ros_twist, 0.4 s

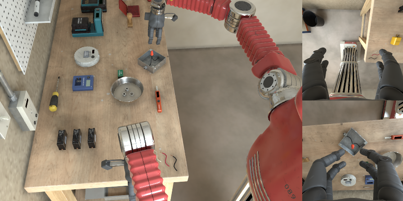R 363 -769 166, 10 -2 -99, 5 100 -1, 36, tips 18 -26 147, 18 26 147, -18 26 147, -18 -26 147. L 470 -39 250, 0 0 -100, 0 -100 0, 126, tips 18 74 147, 18 -74 147, -18 -74 147, -18 74 147. Camera 467 302 1055, -6 -62 -78, -100 8 1

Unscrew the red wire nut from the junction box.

right_twist: {linear: {x: 0.028, y: -0.006, z: -0.083}, angular: {x: 0.04, y: 0.12, z: 0.18}}
right_gripper: {position: 0.036}
right_thumb: {thumb_x: 0.000, thumb_y: 0.000, thumb_z: 0.000}
right_index: {index_x: 0.000, index_y: 0.000, index_z: 0.000}
right_middle: {middle_x: 0.000, middle_y: 0.000, middle_z: 0.000}
right_ring: {ring_x: 0.000, ring_y: 0.000, ring_z: 0.000}
left_twist: {linear: {x: 0.000, y: 0.000, z: 0.000}, angular: {x: 0.00, y: 0.00, z: 0.00}}
left_gripper: {position: 0.126}
left_thumb: {thumb_x: 0.000, thumb_y: 0.000, thumb_z: 0.000}
left_index: {index_x: 0.000, index_y: 0.000, index_z: 0.000}
left_middle: {middle_x: 0.000, middle_y: 0.000, middle_z: 0.000}
left_ring: {ring_x: 0.000, ring_y: 0.000, ring_z: 0.000}
